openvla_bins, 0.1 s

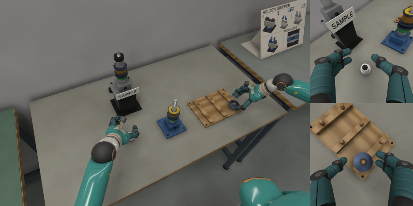R 413 -9 1002, -50 34 80, 30 -80 52, 67, tips 0 -43 145, 12 42 146, -12 41 147. L -114 89 816, 17 -27 95, 90 43 -4, 46, tips 0 32 145, 12 -31 146, -12 -31 147. Base. Camera 824, 3 -62 -78

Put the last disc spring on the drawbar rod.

129 130 133 128 128 128 136 128 128 128 128 128 128 128 128 128 128 128 128 128 128 128 93 128 128 128 128 128 128 128 128 128 128 128 128
